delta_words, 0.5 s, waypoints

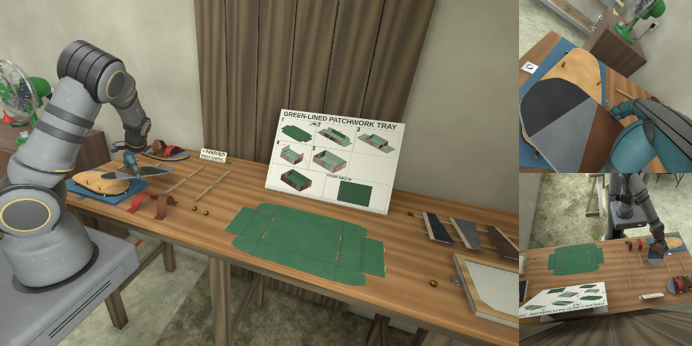R -433 427 814, 3 99 -10, -65 10 75, 81, tips 12 -19 98, 19 95 101, 4 98 101. Base. Camera 486, 1 45 89, 100 -3 0

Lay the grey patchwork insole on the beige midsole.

R left 71 up 2 away 7 tipaway 3 cw 35 tipright 5t500509503i500491503m499492502 B500500500
